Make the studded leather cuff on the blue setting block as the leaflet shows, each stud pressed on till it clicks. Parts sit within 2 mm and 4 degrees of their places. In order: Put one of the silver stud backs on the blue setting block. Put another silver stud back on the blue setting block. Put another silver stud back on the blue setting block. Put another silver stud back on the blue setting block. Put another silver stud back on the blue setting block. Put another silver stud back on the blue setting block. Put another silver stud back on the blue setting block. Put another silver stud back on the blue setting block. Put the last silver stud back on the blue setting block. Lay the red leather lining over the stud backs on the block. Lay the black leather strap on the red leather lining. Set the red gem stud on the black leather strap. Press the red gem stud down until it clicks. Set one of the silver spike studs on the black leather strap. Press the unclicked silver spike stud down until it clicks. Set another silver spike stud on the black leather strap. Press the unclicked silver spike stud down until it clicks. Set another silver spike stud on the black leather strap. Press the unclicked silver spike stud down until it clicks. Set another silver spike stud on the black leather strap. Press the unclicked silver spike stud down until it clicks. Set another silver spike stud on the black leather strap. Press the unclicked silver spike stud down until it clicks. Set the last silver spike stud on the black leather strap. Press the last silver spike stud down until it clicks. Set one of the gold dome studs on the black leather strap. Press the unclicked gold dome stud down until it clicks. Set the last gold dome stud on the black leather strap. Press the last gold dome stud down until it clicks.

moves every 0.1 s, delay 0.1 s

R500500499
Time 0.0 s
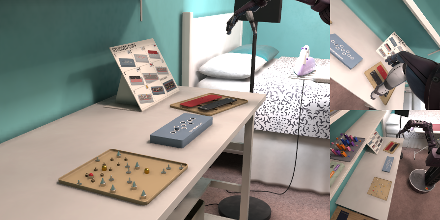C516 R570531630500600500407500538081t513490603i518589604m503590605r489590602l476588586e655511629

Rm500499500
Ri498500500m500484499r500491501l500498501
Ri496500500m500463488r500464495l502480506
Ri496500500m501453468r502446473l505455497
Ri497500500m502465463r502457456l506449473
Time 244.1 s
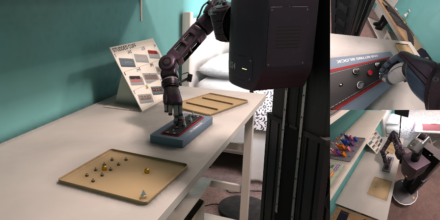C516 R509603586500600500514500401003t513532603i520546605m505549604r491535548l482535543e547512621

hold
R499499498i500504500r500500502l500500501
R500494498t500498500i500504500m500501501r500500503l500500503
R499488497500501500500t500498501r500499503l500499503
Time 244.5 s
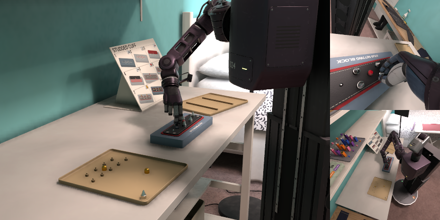C516 R509603586500600500514500401009t513528603i519549605m505551603r491535548l482535543e547512621

R496486488500502500500i500502501r500499505l501498504
R491488477500504500500m500501501l500499502
R484492463500507500500t500499500r500500503
R479496453500509500500r500500502l500500501
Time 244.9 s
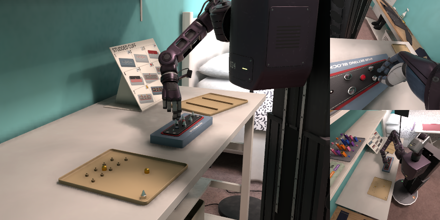C516 R507598581500600500511500401014t513526604i519553605m505552605r491533553l482533547e547510621

R477499447500509500500
R477500446500509500500l500500501
R478500445500510501500l500500501
R479499444500510501500
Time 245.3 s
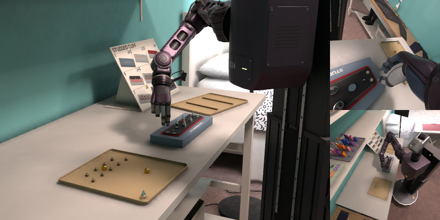C516 R496597559500600501497501400015t513525604i519553606m505553605r491533555l482533548e528514620

R480499444499510500500l501500501
R482500444499510500500i501501500
R485500444500510500500
R488500442500510501500t500499500i500501500m500501500e451522470
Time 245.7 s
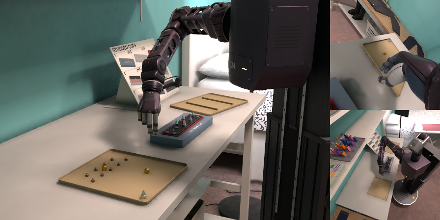C516 R488597536501600500483501401015t513525604i520553606m505553605r491533555l482533549e509524612

R491500442500510501500l500499501
R494500441500510501500i500501500m500501500
R498500441500511500500m500501500
R500500442500511500500t500499500m500501500
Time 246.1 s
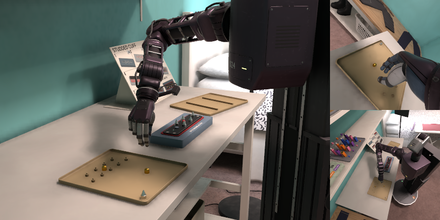C516 R485597512500600501470501405017t513525604i520554606m505554605r491533555l482533550e490535595

R500500443500510501500
R501500442500509501500t500499500i500501500m500501500
R502502442500510501500e480524439
R502504444500510500500t500499500m500501500e486521439
